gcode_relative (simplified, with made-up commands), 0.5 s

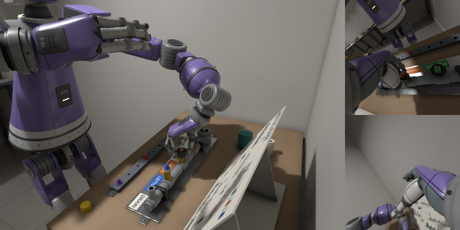R 416 -106 1315, 4 97 -24, 95 4 30, 96, tips 15 -12 123, 21 106 124, 4 106 125, -13 107 122. L 419 118 938, 1 -1 -100, 93 37 0, 24, tips 15 -27 124, 24 -66 125, 6 -65 125, -10 -43 56. Base. Camera 712 -427 1356, -46 78 -42, 87 49 -4

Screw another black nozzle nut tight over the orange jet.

T2 G91 G1 X-0.1 Y-0.7 Z0.4 A0.1 B0.3 C-9.8 S23.0
T2 M100 (thumb) 0.6 15.0 3.4
T2 M100 (index) 1.5 -10.2 2.7
T2 M100 (middle) -0.1 -10.1 3.3
